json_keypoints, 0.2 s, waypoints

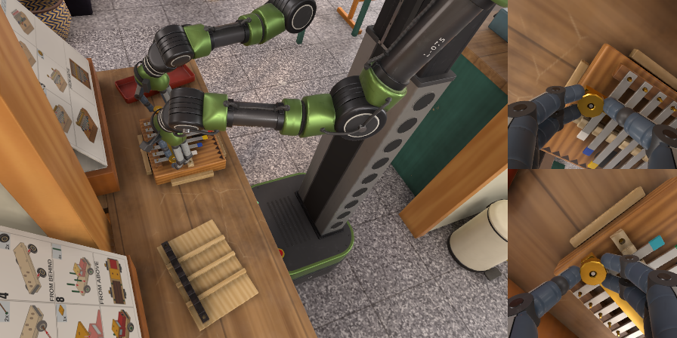R 537 -179 85, -2 0 -100, -85 53 2, 19, tips 0 -19 145, 12 17 147, -12 16 147. L 536 7 86, -1 1 -100, 47 -88 -1, 19, tips 0 19 145, 12 -16 146, -12 -18 146. Base. Camera 618 556 808, -30 -51 -81, -92 36 12
{"right": {"points": [538.7, -179.5, 205.0, 552.9, -189.6, 84.7, 520.2, -169.3, 85.3], "thumb": [0.0, -19.1, 145.4], "index": [11.5, 17.2, 146.9], "middle": [-11.5, 15.8, 146.5]}, "left": {"points": [537.8, 6.5, 205.5, 545.3, -9.8, 85.3, 527.2, 24.6, 85.8], "thumb": [0.0, 18.9, 144.5], "index": [11.5, -16.4, 146.2], "middle": [-11.5, -17.6, 146.3]}, "base": [0.0, 0.0, 0.000]}

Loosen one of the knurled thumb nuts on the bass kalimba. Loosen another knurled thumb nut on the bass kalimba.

{"right": {"points": [537.6, -179.8, 206.3, 549.3, -181.4, 86.3, 525.5, -177.7, 86.3], "thumb": [0.0, -7.3, 141.4], "index": [11.5, 6.4, 143.4], "middle": [-11.5, 7.8, 143.9]}, "left": {"points": [537.3, 6.6, 206.9, 546.6, -0.9, 86.9, 528.0, 14.0, 86.9], "thumb": [0.0, 9.5, 141.6], "index": [11.5, -9.1, 143.7], "middle": [-11.5, -8.6, 143.8]}, "base": [-0.1, 0.0, 0.000]}
